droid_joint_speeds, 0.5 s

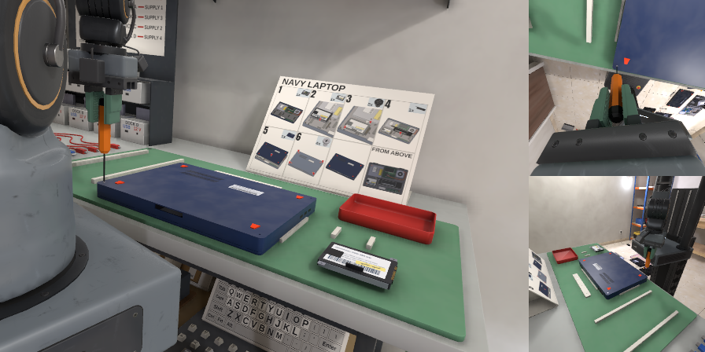R joints -48 14 118 0 47 -167, 317 285 160, 0 0 -100, 56 -83 0, 18. Torso joints 540. Base. Camera -5 -317 257, 77 57 -27, 62 -78 12

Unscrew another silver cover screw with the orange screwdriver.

[0.00, -0.03, 0.00, -0.01, 0.02, 1.54, 0.91, 0.000, 0.000, 0.000, 0.000]
